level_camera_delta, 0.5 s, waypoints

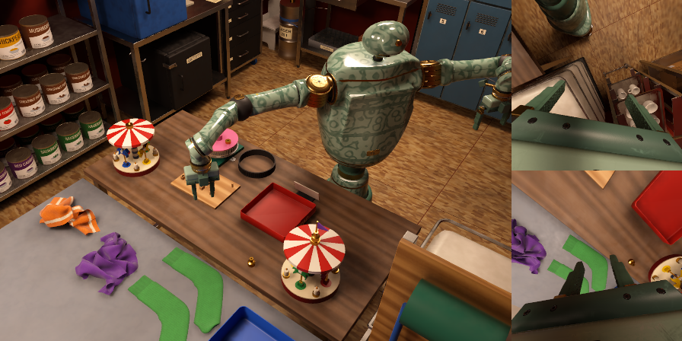R -174 1114 1166, 0 100 -1, 97 0 25, 47. L 889 1010 1448, 0 100 0, 96 0 27, 110. Base. Camera 1352, 0 65 76, 100 -1 0

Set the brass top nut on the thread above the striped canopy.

R593589437501412500500 L501500500500500500500 B500500500
